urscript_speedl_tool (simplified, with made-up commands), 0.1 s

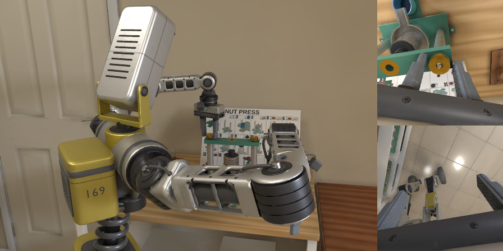R 205 505 837, 0 100 0, 37 0 -93, 110. L 65 485 1424, 1 100 0, -80 1 60, 42. Base. Camera 720, -1 30 95, 100 3 0

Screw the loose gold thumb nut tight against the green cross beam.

right: speedl(in_tool([0.000, 0.000, 0.000, 0.00, 0.00, 0.00]), a=5)
right: rq_move(0)
left: speedl(in_tool([0.000, 0.000, 0.000, 0.03, 0.01, -1.89]), a=5)
left: rq_move(158)
set_base([0.000, 0.000, 0.00])
